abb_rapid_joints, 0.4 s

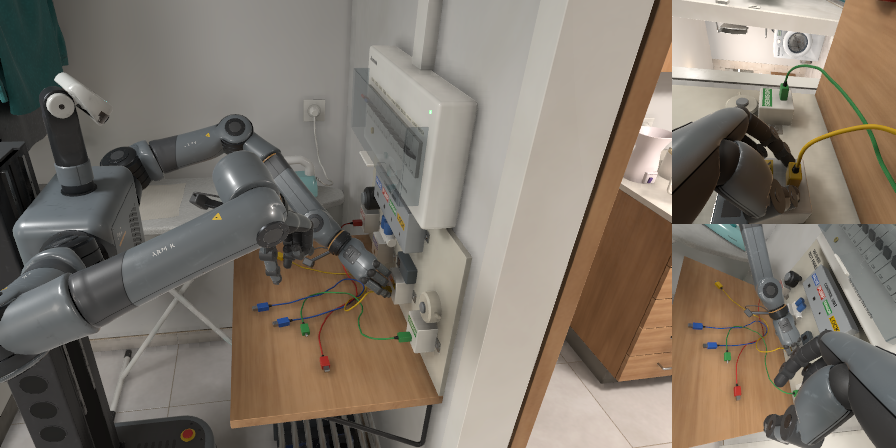R joints 107 110 -84 100 -50 79 140, 456 -301 334, 4 -7 -100, 58 81 -4, 18, tips 17 22 123, 26 70 125, 6 44 75, -13 40 67. L joints 101 39 -115 82 -21 -12 89, 705 -82 105, 75 -3 -66, -15 96 -22, 9, tips 15 -29 123, 25 -64 125, 6 -45 63, -14 -43 57. Torso joints 594. Base. Camera 420 -981 815, 15 85 -50, 99 -16 3
T_ROB_R: MoveAbsJ [106.6,109.7,-84.3,100.3,-49.6,78.8,140.3], vmax, fine, tool0;
T_ROB_R: g_MoveTo 18.2;
T_ROB_R: Set_thumb [16.8,22.3,123.4];
T_ROB_R: Set_index [25.6,70.0,124.7];
T_ROB_R: Set_middle [5.6,43.9,75.0];
T_ROB_R: Set_ring [-13.1,40.3,66.8];
T_ROB_L: MoveAbsJ [100.6,39.0,-115.0,81.8,-20.9,-12.3,88.8], vmax, fine, tool0;
T_ROB_L: g_MoveTo 9.4;
T_ROB_L: Set_thumb [14.8,-28.6,122.9];
T_ROB_L: Set_index [25.0,-63.8,124.9];
T_ROB_L: Set_middle [5.6,-45.3,63.1];
T_ROB_L: Set_ring [-13.6,-43.0,56.9];
Set_torso [593.9];
Set_base [0.0,0.0,0.0];

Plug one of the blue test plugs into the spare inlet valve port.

T_ROB_R: g_MoveTo 18.3;
T_ROB_R: Set_thumb [16.1,22.6,123.3];
T_ROB_R: Set_index [25.4,70.3,124.8];
T_ROB_R: Set_middle [5.6,43.9,74.4];
T_ROB_R: Set_ring [-13.3,40.3,66.9];
T_ROB_L: MoveAbsJ [100.6,39.1,-114.9,81.8,-20.9,-12.3,88.7], vmax, fine, tool0;
T_ROB_L: g_MoveTo 19.0;
T_ROB_L: Set_thumb [16.5,-21.9,123.9];
T_ROB_L: Set_index [25.9,-70.5,125.0];
T_ROB_L: Set_middle [5.6,-43.5,73.0];
T_ROB_L: Set_ring [-13.4,-41.1,65.5];
